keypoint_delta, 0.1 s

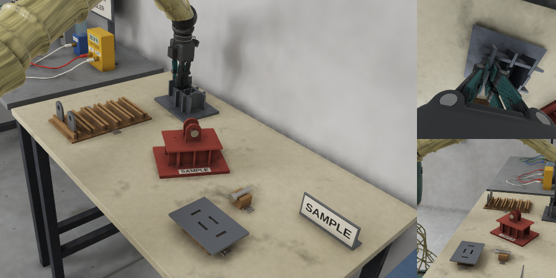R -52 622 1437, -1 100 1, 59 1 -81, 6. Base. Camera 708, 4 51 86, 100 -8 0

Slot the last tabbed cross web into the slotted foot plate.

R500503500504501496497501505 B500500500
